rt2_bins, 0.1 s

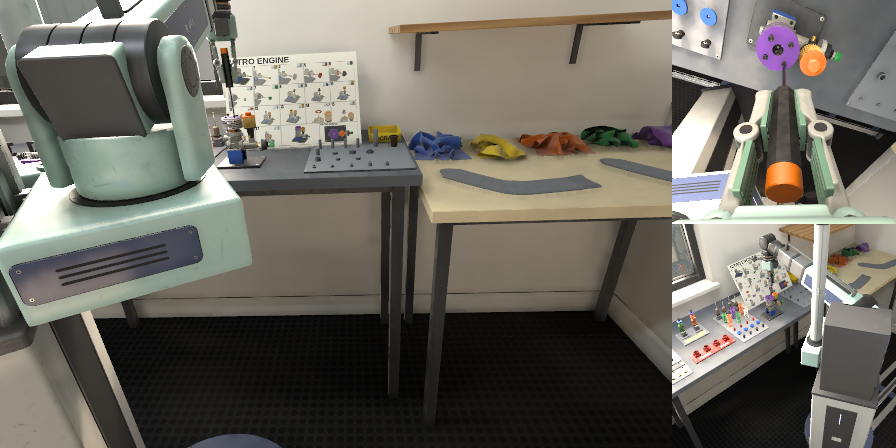R 291 512 1084, 0 0 -100, 99 -12 0, 17. Base. Camera 68 -543 1161, 39 81 -44, 89 -45 -5

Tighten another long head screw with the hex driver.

0 128 128 128 128 128 173 255 128 128 128
